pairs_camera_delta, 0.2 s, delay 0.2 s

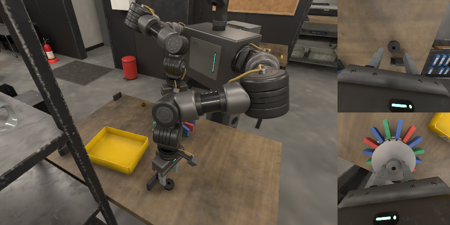R 25 -25 852, 1 80 60, -96 18 -23, 39. L 1 227 645, 1 80 60, -66 46 -60, 55. Base. Camera 641, -1 -80 -60

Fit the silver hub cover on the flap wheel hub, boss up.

R: position x=+1 y=+14 z=+11 rotation rx=+0.3 ry=+13.9 rz=+10.4 grip=-39 | L: position x=+0 y=+0 z=+0 | base forward=+0 left=+0 turn_left=+0.0
